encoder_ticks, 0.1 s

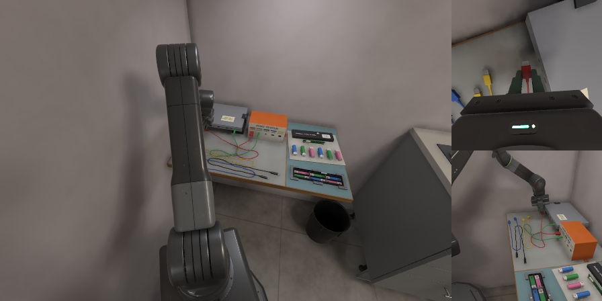R joints 6 59 65 8 38 -60, 726 -120 852, 31 6 -95, 70 -68 19, 19. Torso joints 473. Camera -89 -22 1516, 67 -18 -72, -26 -97 0
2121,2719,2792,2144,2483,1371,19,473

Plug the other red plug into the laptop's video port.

2113,2689,2839,2075,2453,1575,0,473
